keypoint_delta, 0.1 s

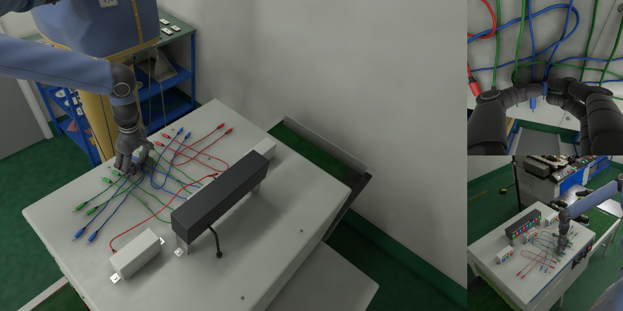R -262 876 713, 0 100 0, -51 0 -86, 5, tips 0 -15 159, 15 12 160, -15 12 159. Base. Camera 887, 7 74 67, 100 -9 0

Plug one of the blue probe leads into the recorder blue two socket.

R500501500498501497503501505t500505497i500496498m500497499 B500500500
